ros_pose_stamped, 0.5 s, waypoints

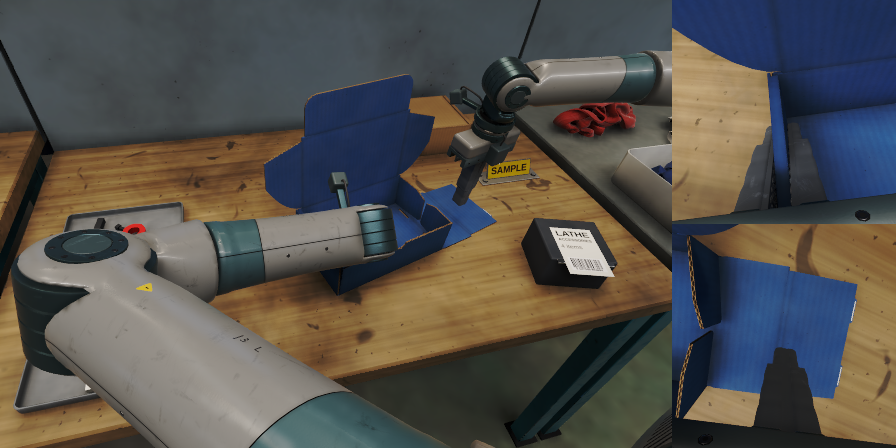R 587 -254 57, 8 -1 -100, -5 -100 0, 0. L 666 72 24, 70 -4 -71, -5 -100 1, 10. Base. Camera 180 366 612, 58 -43 -69, -55 -83 5
right_pose: {position: {x: 0.5868, y: -0.2545, z: 0.0571}, orientation: {x: 0.999, y: -0.024, z: 0.041, w: 0.002}}
right_gripper: {position: 0.0000}
left_pose: {position: {x: 0.6663, y: 0.0717, z: 0.0237}, orientation: {x: 0.926, y: -0.022, z: 0.378, w: 0.013}}
left_gripper: {position: 0.0096}
base: {forward: 0.0000, left: 0.0000, turn_left: 0.000}

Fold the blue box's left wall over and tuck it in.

right_pose: {position: {x: 0.6033, y: -0.3473, z: 0.0462}, orientation: {x: 1.000, y: -0.023, z: 0.002, w: 0.000}}
left_pose: {position: {x: 0.6686, y: 0.0723, z: 0.0178}, orientation: {x: 0.918, y: -0.019, z: 0.397, w: 0.010}}
left_gripper: {position: 0.0093}
base: {forward: 0.0000, left: -0.0001, turn_left: 0.000}
